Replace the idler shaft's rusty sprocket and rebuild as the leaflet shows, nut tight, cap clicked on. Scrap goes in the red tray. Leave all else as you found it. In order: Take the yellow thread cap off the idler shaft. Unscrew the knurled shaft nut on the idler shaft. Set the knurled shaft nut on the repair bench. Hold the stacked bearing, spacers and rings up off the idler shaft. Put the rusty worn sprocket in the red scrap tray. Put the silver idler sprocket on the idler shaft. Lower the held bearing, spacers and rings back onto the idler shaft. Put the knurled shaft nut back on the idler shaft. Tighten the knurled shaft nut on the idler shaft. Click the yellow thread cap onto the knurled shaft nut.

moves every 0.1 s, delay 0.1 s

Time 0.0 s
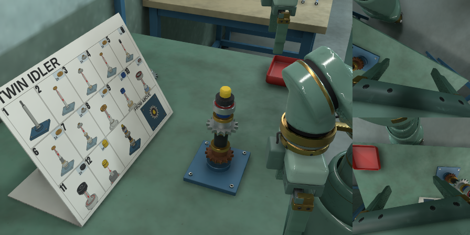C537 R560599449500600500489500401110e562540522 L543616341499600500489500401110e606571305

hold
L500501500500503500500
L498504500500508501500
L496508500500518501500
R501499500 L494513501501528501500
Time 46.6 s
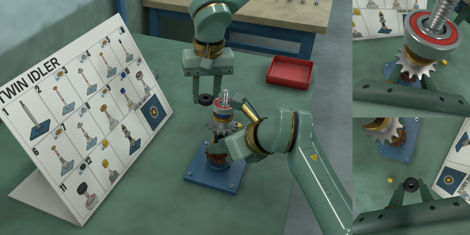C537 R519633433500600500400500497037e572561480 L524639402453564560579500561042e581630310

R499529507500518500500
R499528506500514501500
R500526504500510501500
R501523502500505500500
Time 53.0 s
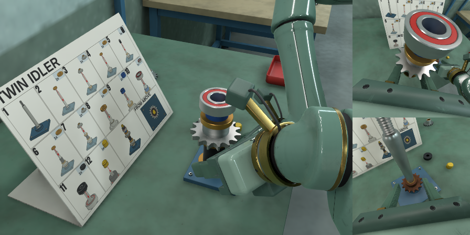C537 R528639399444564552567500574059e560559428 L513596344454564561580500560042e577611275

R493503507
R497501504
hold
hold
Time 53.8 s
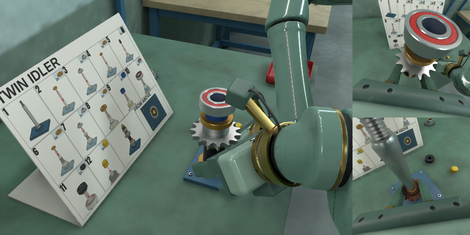C537 R524641403444565551567500574035e560560431 L513596344454564561580500561042e577611275

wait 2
R501492500
R501484500
R502473500
R501465500
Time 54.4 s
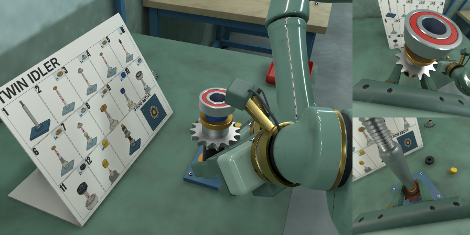C537 R524638403444565551567500574035e560558432 L513596344454564561580500560042e577611275

R501461500
R501460500
R501460500
R501461500
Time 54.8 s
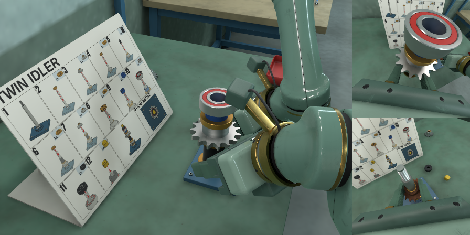C537 R524622403444565551567500574035e562546435 L513596344454564561580500560042e577611275

R501461500
R501461500
R501462500
R502464501500501501500
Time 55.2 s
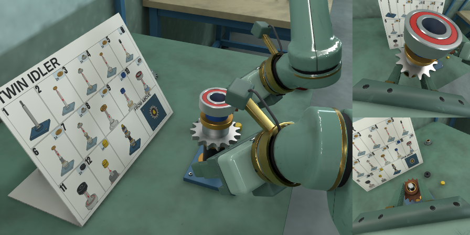C537 R524606403444565552567500574035e565535437 L513596344454564561580500560042e577611275

R507470505500503501500
R514478512500507500500
R526485524500514500500
R536491535500520500500
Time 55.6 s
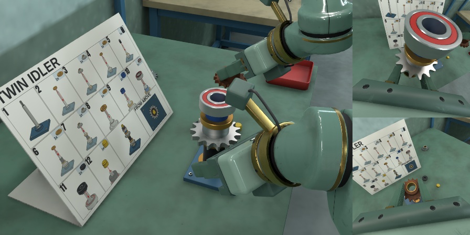C537 R527593405446565554571500570035e569526440 L513596344454564561580500560042e577611275

R541500544500524500500
R542507548501527500500
R540513550501527499500
R538517550500527499500
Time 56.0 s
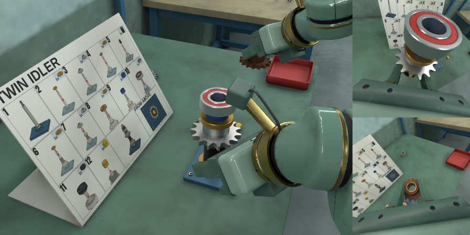C537 R543592423467565569590501543035e572523449 L513596344454564561580500560042e577611275

R536520550500526500500
R534522550501526500500
R533524549501526499500
R532526548501525499500
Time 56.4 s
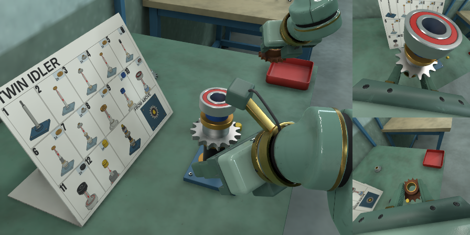C537 R558601445496565576600501505035e573529465 L513596344454564561580500560042e577611275

R531527548500524500500e516530548
R529527547500524500500e521529547
R529528547501524500500
R528529546501524500500
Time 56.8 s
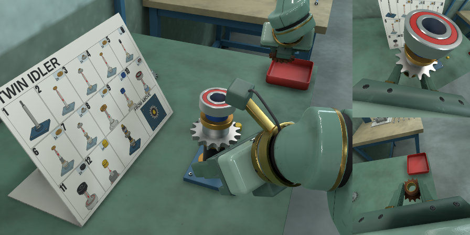C537 R571612465524565572595500469035e580541485 L513596344454564561580500560042e577611275

R527530546500524500500
R527530546500523500500
R527530546501523500500
R526530544501523500500
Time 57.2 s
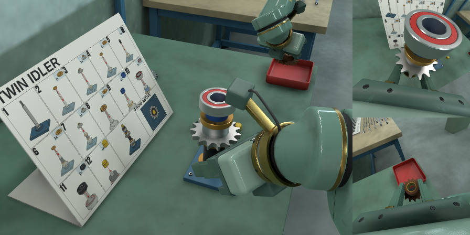C537 R582625485548565559578499437035e595551501 L513596344454564561580500560042e577611275

R523527540501521500500
R521523535501518500500
R515517526501512500500
R510510516500507500500
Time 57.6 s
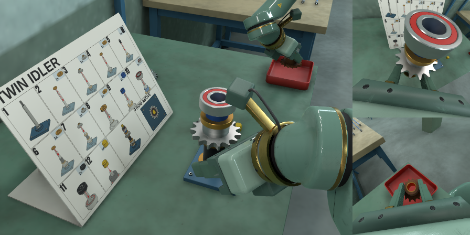C537 R592637502564564541554500416035e608560510 L513596344454564561580500560042e577611275

R505504507500504500500
hold
hold
hold
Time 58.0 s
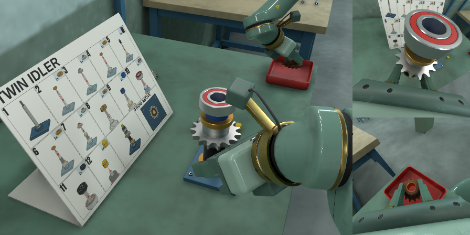C537 R594640507567564537548500412035e611562511 L513596344454564561580500561042e577611275

R501502500
R501505500
R500510500
R500515500e497512499
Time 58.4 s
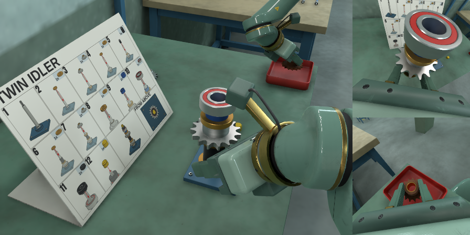C537 R594642507567564537548500412035e611562511 L513596344454564561580500560042e577611275

R501517501e498514499
R501516501
R501511500
R501506499
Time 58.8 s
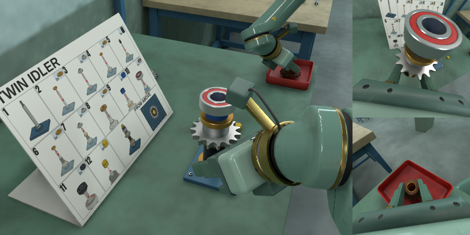C537 R594649507567564537548499412035e609567510 L513596344454564561580500561042e577611275

R500502500
R500500500
hold
hold
R501500500500499500523
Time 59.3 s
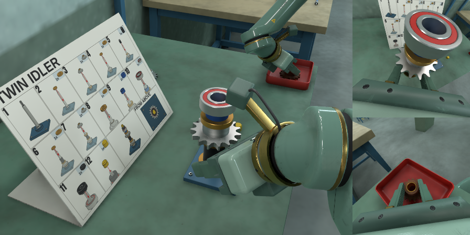C537 R594651507567564537548500412035e608568510 L513596344454564561580500560042e577611275

hold
R501500500500500500500
hold
R500496499
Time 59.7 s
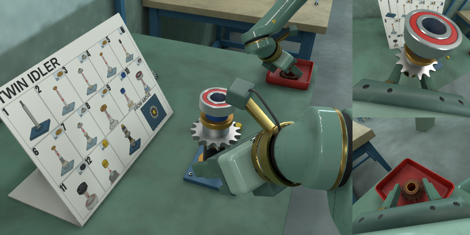C537 R594651507567564537549500413058e608568510 L513596344454564561580500560042e577611275

R498490498
R494483497
R490477496499498501500
R479475497498492503500
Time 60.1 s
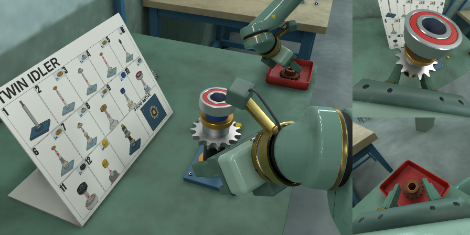C537 R592645506567565537549500413058e608566510 L513596344454564561580500561042e577611275

R464477498496483506500
R451481498494475508500
R443485499492471508500
R440489499492468507500
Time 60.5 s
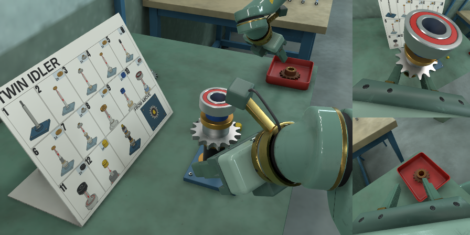C537 R575636505547573549572500431058e605560508 L513596344454564561580500561042e577611275

R439493499493467505500
R438495498495467503500
R438497498497466502500
R437500498499466501500e479499486
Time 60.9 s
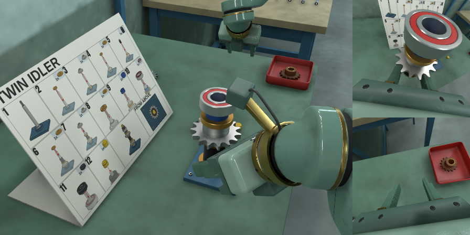C537 R547633504517580557596499473058e597557504 L513596344454564561580500561042e577611275

R438503498501466501500e479500485
R438504497503466501500e481507486
R438506497505467502500e482512486
R438509497507467504500e485514487
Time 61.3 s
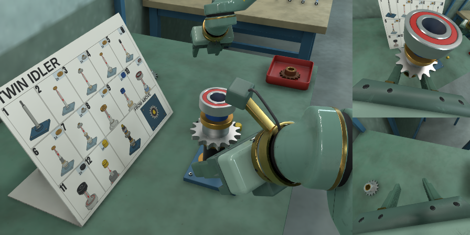C537 R520635503487579560597499523058e588558497 L513596344454564561580500561042e576611275

R438510497508466505500e486516487
R443510496508468506500
R449510496507472507500
R460509497506478507500
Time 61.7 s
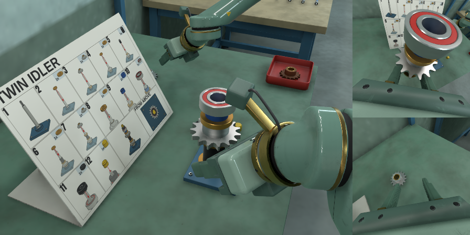C537 R493639501454570554576499565058e581565491 L513596344454564561580500561042e577611275

R474507498504485505500
R487504499502491503500
hold
hold
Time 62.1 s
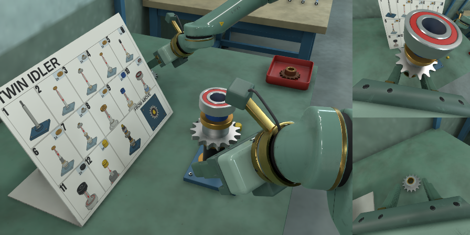C537 R483642500440565547562499579058e579571488 L513596344454564561580500560042e577611275

R501499501500500501500
hold
R501500500
R500501500500499500500
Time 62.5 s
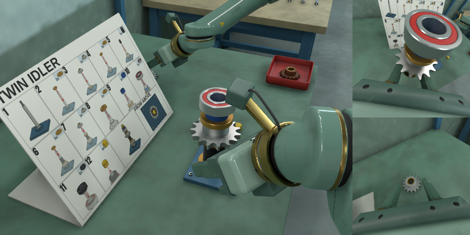C537 R483642500440564547562500579058e579571488 L513596344454564561580500561042e577611275

R498503502500498500500
R495508504500495500500
R492513505500492500500
R490515507500490500500
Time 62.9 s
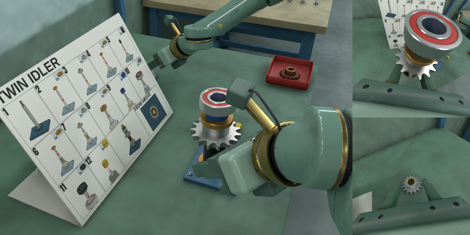C537 R481644501437565544557500582058e579573488 L513596344454564561580500561042e577611275

R489516507500490500500
R491513506500491501500
R494509504500494501500
R497504503500496500500
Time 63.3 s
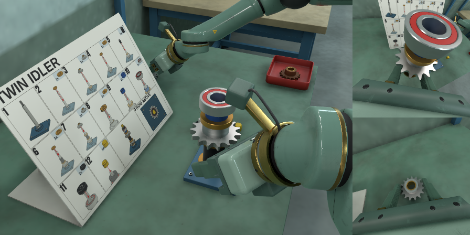C537 R476651503432564535545500589058e578580485 L513596344454564561580500561042e577611275

hold
hold
hold
R501499500500500501460
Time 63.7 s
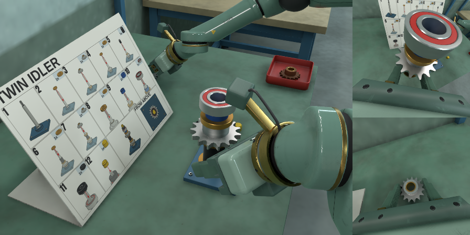C537 R476652504431565533543500590058e577581484 L513596344454564561580500561042e577611275

R501499500500500501460
R501499500500500500460
R501499501500501500490
R501499501500501500490
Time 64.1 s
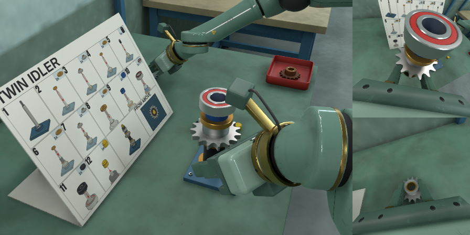C537 R476652504431564533543500590035e578581484 L513596344454564561580500561042e577611275

R501499500500500500490
hold
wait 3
R500493500
R501485499
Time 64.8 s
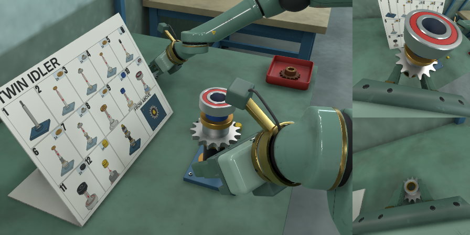C537 R476652504431564533544500590035e578581484 L513596344454564561580500560042e577611275

R504472495e505477513
R509463489500501500500e508469517
R514455481500502500500e511465518
R517450475500502500500e512464516
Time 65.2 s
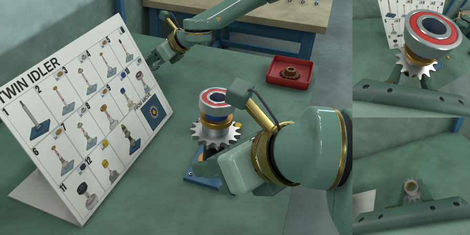C537 R478639501432564534545500590035e580573489 L513596344454564561580500560042e576611275

R519448472499502500500e513464513
R521449470499503500500e512466509
R521451469500503500500e509467504
R521452467500503500500
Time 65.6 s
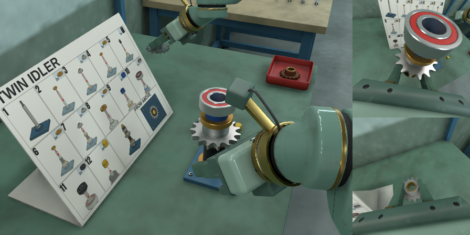C537 R487618488433564537548500588035e586557495 L513596344454564561580500560042e577611275

R522454465500503500500
R523455463500503500500
R523457461500503500500
R523460458500504500500
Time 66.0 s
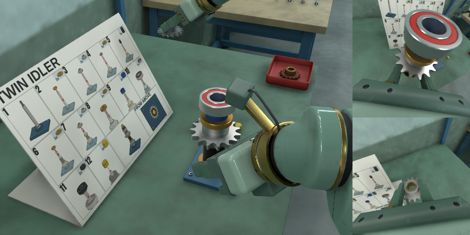C537 R496598473434564540552500586035e588544495 L513596344454564561580500560042e577611275

R523465455500504500500e494469479
R524469451500504500500e491468472
R524474448500504500500
R524480446500504500500
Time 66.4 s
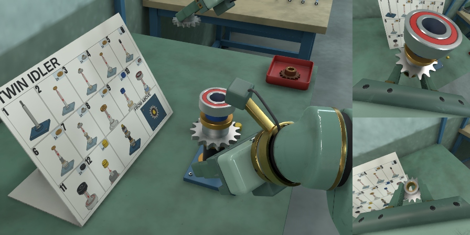C537 R507585454437564544557500582035e586531486 L513596344454565561580500560042e576611275

R523489445500505500500
R522497443500505500500
R520507442500504500500
R519514444499504500500
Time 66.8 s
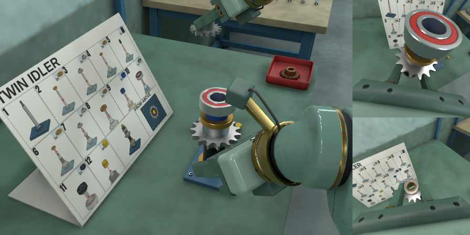C537 R516581430440564548562500578035e579523469 L513596344454565561580500561042e576611275

R516518450499504500500
R513519457500503500500
R511519465500502500500
R509517473
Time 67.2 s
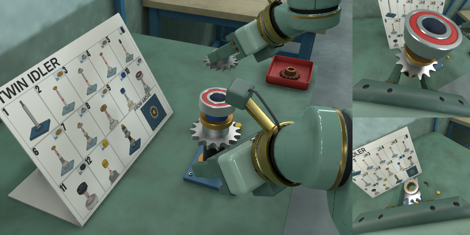C537 R522590409443564551566500575035e571525448 L513596344454565561580500561042e576611275

R506515483500501500500
R504512491
R502506496
hold
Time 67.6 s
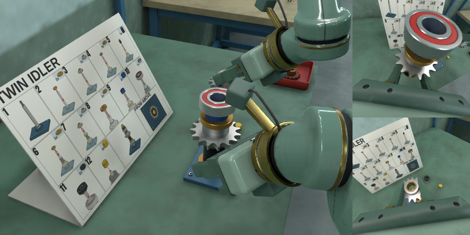C537 R524596403444564552568499574035e568529439 L513596344454564561580500561042e576611275

hold
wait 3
R502499501
hold
hold
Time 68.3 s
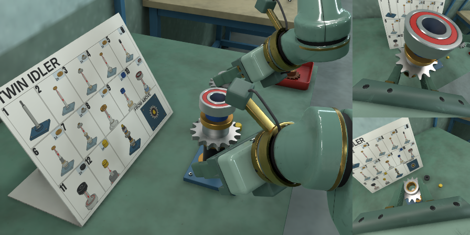C537 R524596403444564552568500574035e568529439 L513596344454564561580500560042e577611275

hold
R501502500
R501506499
R501511499
R501515500
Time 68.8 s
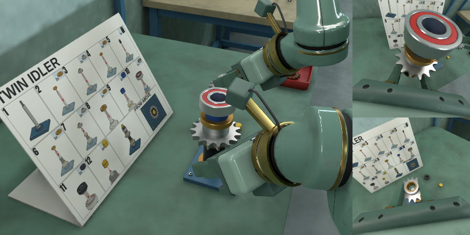C537 R524599402444564552568500574035e567530438 L513596344454564561580500561042e576611275

R501517500
R502516500
R502512500
R501508500
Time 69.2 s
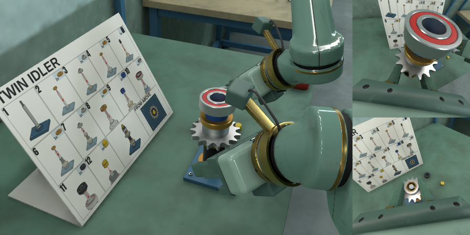C537 R524606402444564552568500574035e565535437 L513596344454564561580500560042e576611275

R501504500
hold
hold
hold
R502502500
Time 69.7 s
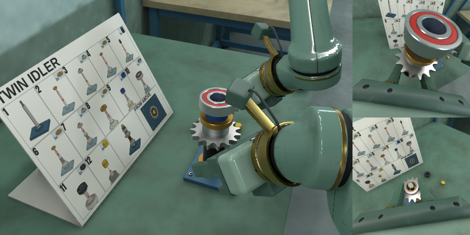C537 R524608402444564552567500574035e564537437 L513596344454564561580500560042e576611275

R502507500
R501516500
R501523500
R501527500
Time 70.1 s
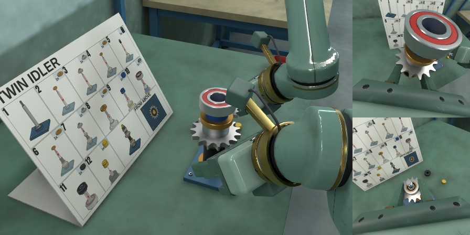C537 R524614402444564552568500574035e563539436 L513596344454564561580500561042e576611275

R502529500
R502529500
R501529500
R501529500
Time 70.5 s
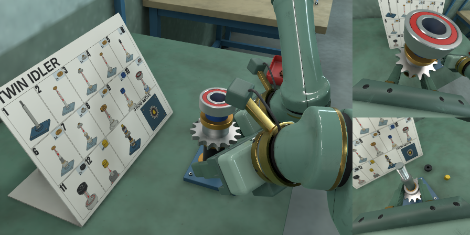C537 R524627402444564552568500574035e561549434 L513596344454564561580500561042e576611275

R502527500
R502522501
R501516500
R502511500
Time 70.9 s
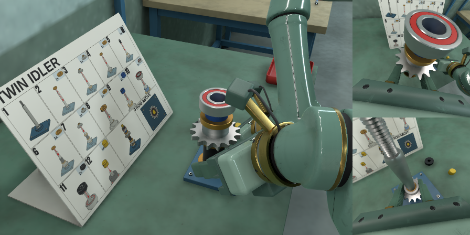C537 R524638402444564552567500574035e560558432 L513596344454564561580500561042e576611275

R502507500
R501503500
hold
R502499500
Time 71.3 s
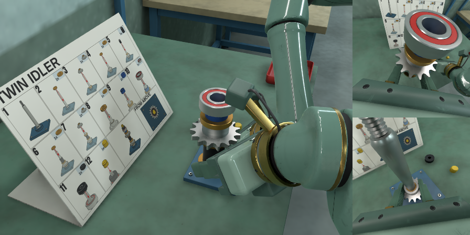C537 R524641402443564552567500574035e560561431 L513596344454564561580500561042e576611275

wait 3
R501499501500500500523 L502497503
R502498500 L503497506
R506496496 L504497512
R511494490 L504497518
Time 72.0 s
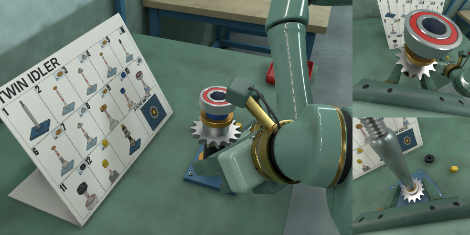C537 R524641403444564552567500574058e560561431 L513596345454565561580500561042e576611276

R518490483 L505497524e491504517
R524487480 L507497529
R524488486497496497500 L508497532
R520489496494490493497 L508497533
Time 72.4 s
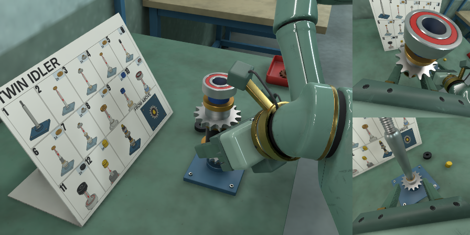C537 R532637396443564552567500574058e561558426 L515596355454565561580500561042e572612282

R516490512491481486500e500477548 L508497534501500501500
R515492524488472479500e505479581 L508497533
R514494532489466474500e516488600 L508497533
R510496536492461473500e529497601 L507498533
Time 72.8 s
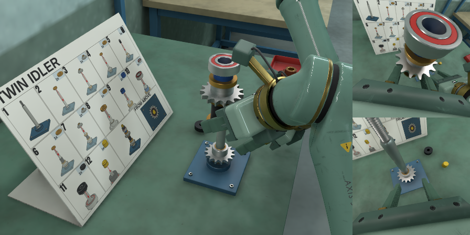C537 R539634400448581527544499590055e561550446 L518596369454564561579500561042e567613292

R504498537496459475500e534501582 L507496532
R499503537499458477500 L508497531
R489507535502458480500 L507498529
R482510534505457484500 L506498528e496500526
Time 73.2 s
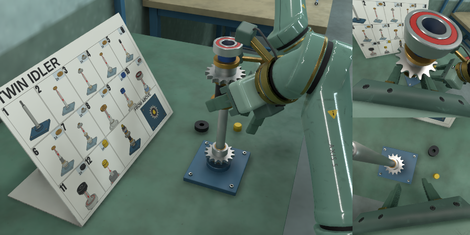C537 R541633415476597498484498599055e574549480 L520596384454564561579500561042e563613304

R475514532506455488500 L506498525
R470517530506455492500 L506498522
R467519526505459495500 L505500519
R467518522503464498500 L505501516
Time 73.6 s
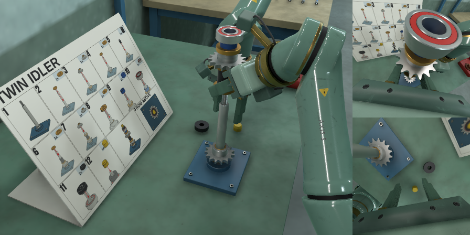C537 R530640429498600497427500568055e574551480 L522596396454564561579500561042e561613314

R474514515502474500500 L505503513
R484509508501483501500 L504504510500500501500
R492504503501491501500 L503508505e506508505
L502512501
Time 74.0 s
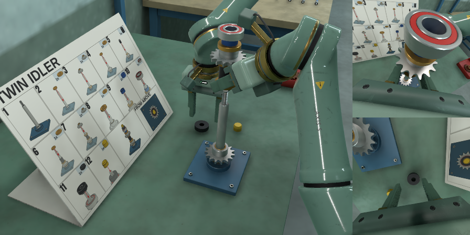C537 R519646436501600500406501534055e570557475 L524599402453564561579500561042e562613318

L501514499
R501499500 L501515499
L502515499
L502515499
